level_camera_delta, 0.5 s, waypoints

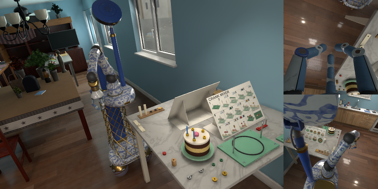R -414 625 1246, 1 100 -1, 98 -1 22, 23, tips 0 -19 147, 17 10 146, -17 10 147. Base. Camera 876, -7 41 91, 99 16 0

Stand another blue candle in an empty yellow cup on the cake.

R500500500500500500501t500500500i500500500m500500500 B490538454
